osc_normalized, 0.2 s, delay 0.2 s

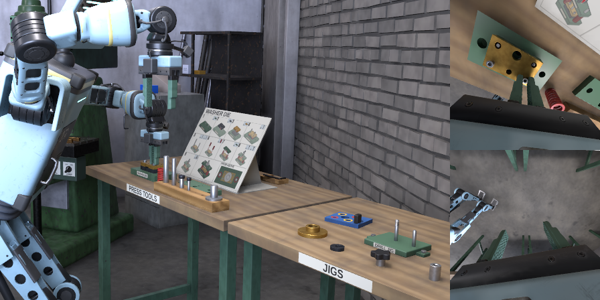R 429 -455 369, 0 -1 -100, 73 -68 1, 74. L 385 323 69, -1 1 -100, 74 -67 -1, 11. Base. Camera 477 -2015 514, 8 98 -17, 100 -7 2

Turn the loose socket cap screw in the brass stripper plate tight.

[0.000, 0.000, 0.000, 0.000, 0.000, 0.000, -0.34, 0.000, 0.000, 0.000, 0.000, 0.000, 0.000, 1.00, 0.000, 0.000, 0.000]
